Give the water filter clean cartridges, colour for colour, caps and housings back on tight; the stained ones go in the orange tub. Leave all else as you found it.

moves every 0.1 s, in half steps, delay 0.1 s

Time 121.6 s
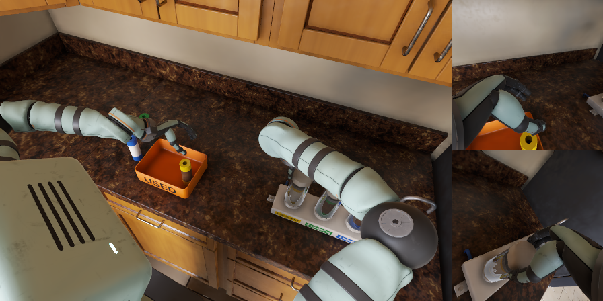C550 R553651350499600500600501492051t514508605i518571606m503571605e554588285 L472646375564574479469500405052t512493604i518428605m503429605e360607356

R497500496500570498500t499520497m500493499e402458545
R498498500504534497500t498519498i499488499m500494499
Rt498518498i499489499
Rt500517498
Rt500517498i499490499
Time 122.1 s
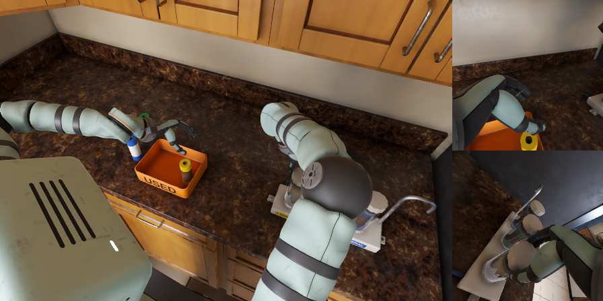C550 R553651350500600501583501445051t513507605i518571606m503571605e534578295 L472646375564574479469500405052t512493604i518428605m503429605e360608356

R496500499498496498500t500509500i500495500m500497500
R496500499498490498500t500501500i500501500m500501500
R496500499500476500500t500499500
R496500499500460500500t499499500i500502500m500502500
R496500499500436500500t499498500i500502500m500502500
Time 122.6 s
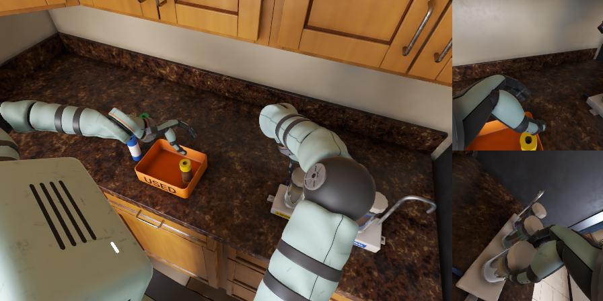C550 R553651350500600500588500453054t513506605i518572605m503572606e536577293 L472646375564574479469500405052t512493604i518428605m503429605e360608356

R496500499500410500500t499498500i500503500m500503500
R496500499500396500500t499496500i500504500m500505500
R496500499500392502500t500497500
R496502499500392502500
R496502499500392502500
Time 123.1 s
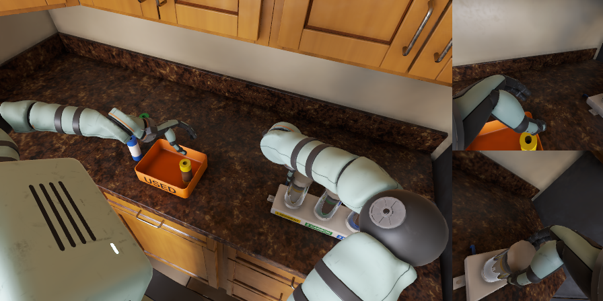C550 R553651350500600499594500533062t513502605i518576606m503577606e553577278 L472646375564574479469500405052t512493604i518428605m503429605e360608356

R496500499500390502500e574552414
R496500499502390502500
R498502498502392502500
R500502498500396502500
R498502498500396502500
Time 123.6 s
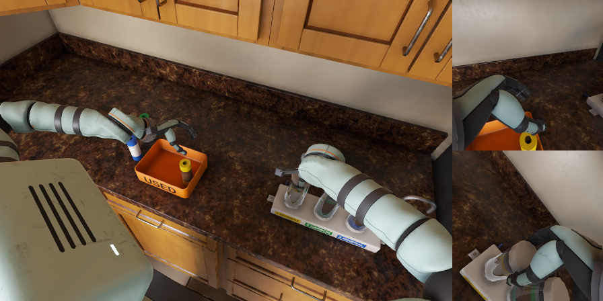C550 R552651350500600499519501598063t513501605i518577606m503578606e570589260 L472646375564574479469500405052t512493604i518428605m503429605e360608356

R496502499500392502500
R496502499501392504500
R496502501501390504500
R496500501500390502500e488572571
R494500499500390502500e475578587
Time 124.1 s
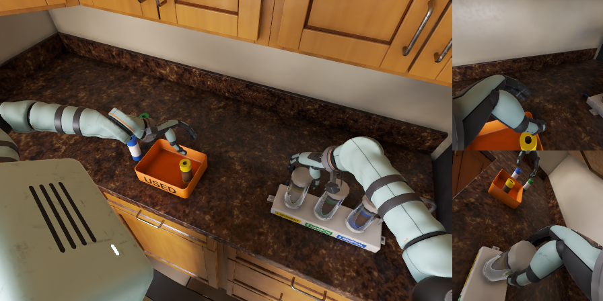C550 R553651349501600499427501568063t513501605i518577606m503578606e573604264 L472646375564574479469500405052t512493604i518428605m503429605e360608356

R495504497500410502500e468562582
R497506496500454500500
R495502497
hold
hold
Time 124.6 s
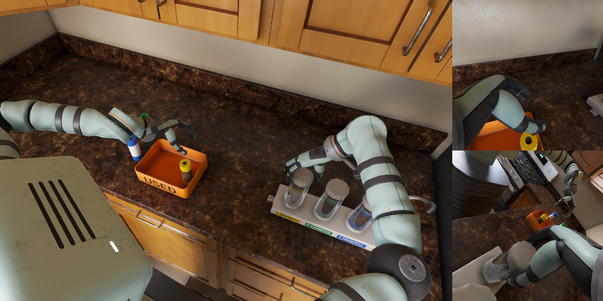C550 R553651349500600500401500513063t513501605i518577606m503578606e568615278 L472646375564574479469500405052t512493604i518428605m503429605e360607356

hold
R496502501t500501500i500499500m500498500
R496502501498504498500t500507500i500493500m500493500e499514504
R496502499498508500500t500502500i500499500m500499500e502518500
R496502499500512500500t500513500i499492500m500496499e505514493
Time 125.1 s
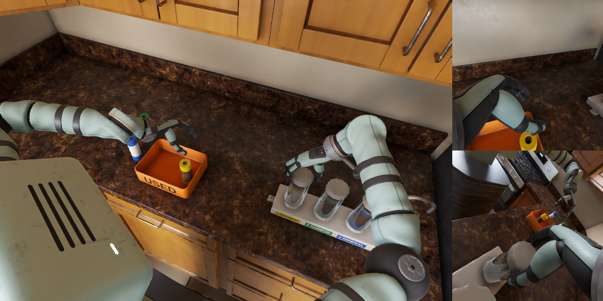C550 R553651350500600499401500515057t513504605i518574606m503574606e568617278 L472646375564574479469500405052t512493604i518428605m503429605e360607356

R496502499500524500500t500498500i500498500m500496500
R496500499500540500500t500498500i500496500
R493500497500560498500i500502500m500495500
R496502499500574498500t501513499i499493499
R498502498500578500500t502527496i499485498m501493498
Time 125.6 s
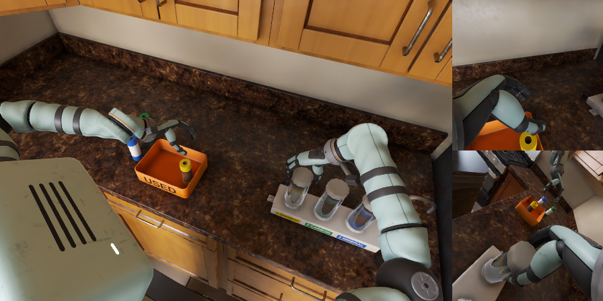C550 R553651350500600499410501544055t512503605i518571606m503571606e572617271 L472646375564574479469500405052t512493604i518428605m503429605e360607356

R498502498500580500500t503536492i499478496m501489497
R496502501500582500500t503533493
R496502501500582500500t503535492i499476496m500485497
R496500501500580500500t503534492
R496502501500580500500t503531493i499478496m500487497
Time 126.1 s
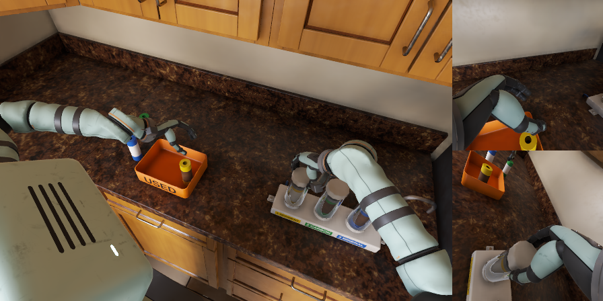C550 R553651350500600499466501594050t512508605i518570605m503570605e576611259 L472646375564574479469500405052t512493604i518428605m503429605e360607356

R496502499500580500500t502527495i499482497m501490498
R496502499500580498500t502523496i500485498m501492499
R496502499500582498500t501520497i500487498m501493499
R496502499500582500500t501518498i500488499m500492499
R498502500500582500500t502516499i499488499
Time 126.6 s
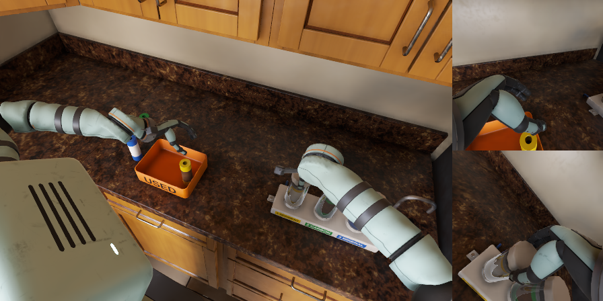C550 R553651350500600499540501592050t512507604i519570605m503571605e573603262 L472646375564574479469500405052t512493604i518428605m503429605e360607356

R498500498500582500500t504517499
R498500498500582500500t506520498i498487499
R498502498500582498500t508529495i498482497m500488498e459458549
R495500497500582498500t512535492i497479496m500486497
R496500499500580498500t516535492i496478496
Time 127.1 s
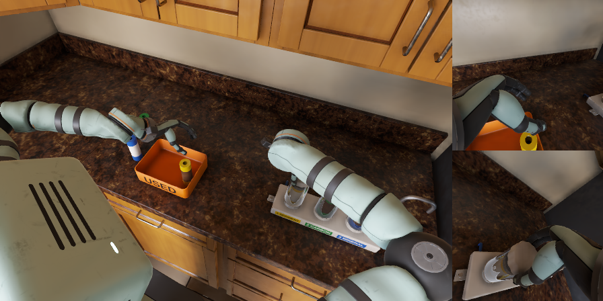C550 R553651350499600500592500540049t503507604i521569605m504570605e564594276 L472646375564574479469500405052t512493604i518428605m503429605e360607356

R496500499500490500500t521531494i495480496
Rt526530494m499487497
hold
Rt519532493m500490498
hold
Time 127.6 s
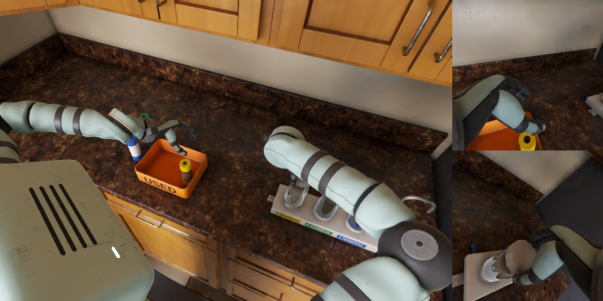C550 R554651349500600500595500531048t506508604i520569605m503568605e562592278 L473646374564574479469500405052t512493604i518428605m503429605e360607356

R494500501500500500500t520530494i496482497m500492498
Rt520529494 L496502501
hold
hold
Rt514526496i498484498m501493499 L482504515501500504500i500499500m500499500
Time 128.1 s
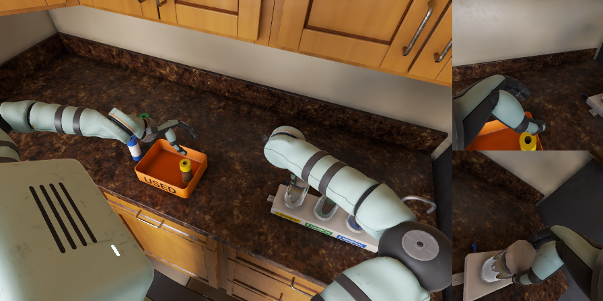C550 R553651349500600500595500532049t507507604i519569605m502568605e562592278 L472646375564574479469500405052t512493604i518428605m503429605e360607356

Rt508512500i498493500m500497500 L465508534503498510500t500503500i500497500m500497500
Rt500499500i500501500m500501500 L447512553506496515500
L434514569508494523500
Rt501498500i500501500m500501500 L424516582509494531500
Rt501498500i500502500m500502500 L417518590510492537500
